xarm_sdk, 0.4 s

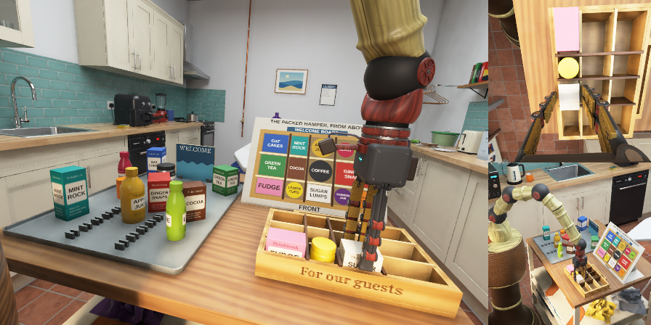R 432 -484 74, 0 0 -100, 100 2 0, 55. Base. Camera 39 -360 288, 95 22 -22, 24 -97 7
arm.set_servo_cartesian([432.4, -483.8, 73.7, -179.9, -0.2, 90.9])
arm.set_gripper_position(353)
base.move(0.0, 0.0, 0.0)

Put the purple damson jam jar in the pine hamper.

arm.set_servo_cartesian([432.5, -483.9, 77.1, -180.0, -0.2, 90.9])
arm.set_gripper_position(356)
base.move(0.1, -0.1, 0.0)
